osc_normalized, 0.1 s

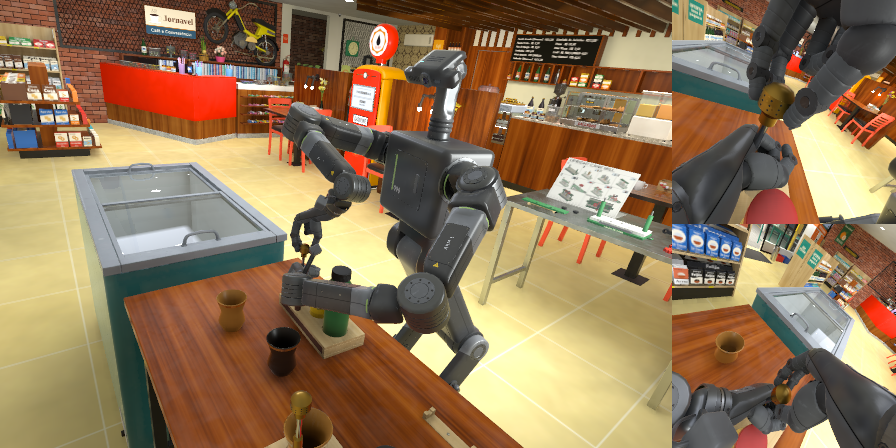R 369 12 233, 7 3 -100, 55 -84 2, 19, tips 7 29 124, 26 62 125, 4 64 125, -10 43 56, -22 42 51. L 313 -13 121, -81 -34 -49, -38 92 -1, 0, tips 35 -65 102, 21 -42 63, 5 -40 64, -9 -38 58, -27 -37 55. Base. Camera 705 893 703, -40 -83 -38, -91 39 10

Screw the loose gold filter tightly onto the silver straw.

[0.008, 0.002, -0.004, -0.011, 0.019, -0.012, 0.56, 0.004, -0.008, 0.001, -0.001, 0.014, 0.001, -0.004, 0.009, 0.001, 0.000, 0.000, 0.000, 0.000, 0.000, 0.000, 0.000, -0.005, 0.029, -0.024, 0.057, -0.007, 1.00, 0.000, 0.000, 0.000, 0.000, 0.000, 0.000, 0.000, 0.000, 0.000, 0.000, 0.000, 0.000, 0.000, 0.000, 0.000, 0.000, 0.000, 0.000]
